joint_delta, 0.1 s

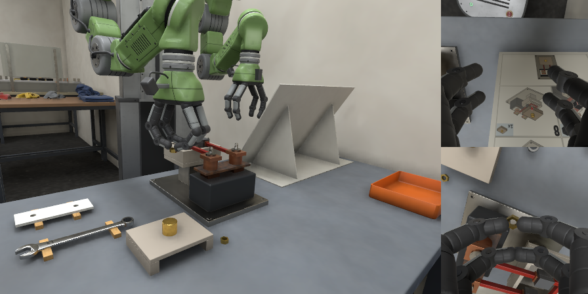R joints -15 -14 51 73 125 142 -77, 454 -94 131, 0 1 -100, -81 -59 0, 7, tips 18 -13 131, 18 10 131, -18 6 130, -18 -6 130. L joints -2 -52 44 125 108 162 31, 249 190 168, 0 -1 -100, -20 98 -1, 72, tips 18 44 146, 18 -44 147, -18 -44 147, -18 44 147. Torso joints 820. Base. Camera 948 -262 271, -86 45 -25, 46 89 5

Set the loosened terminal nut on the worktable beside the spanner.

R516535384525565398669493t501506497i498491495m500494497r500506497 L500500500500500500500501t500499500i500500500m500500500r500500500 B500500500
